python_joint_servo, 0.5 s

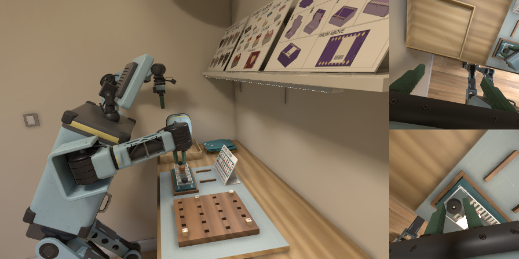R joints 129 -8 -93 84 99 -86 36, 412 134 81, 0 0 -100, 82 -57 0, 34. L joints 37 134 15 104 139 -98 21, 358 394 352, 0 0 -100, 0 -100 0, 110. Torso joints 366. Base. Camera 326 -1093 554, 14 96 -24, 98 -16 -8
right.servo_j([2.244, -0.147, -1.628, 1.465, 1.731, -1.508, 0.633])
right.gripper.move(0.034)
left.servo_j([0.652, 2.345, 0.270, 1.820, 2.428, -1.703, 0.368])
left.gripper.move(0.110)
torso.move(0.366)
base.move(0.000, 0.000, 0.000)

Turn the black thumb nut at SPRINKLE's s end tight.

right.servo_j([2.205, -0.148, -1.588, 1.462, 1.687, -1.551, -0.463])
left.servo_j([0.651, 2.342, 0.273, 1.821, 2.426, -1.705, 0.371])
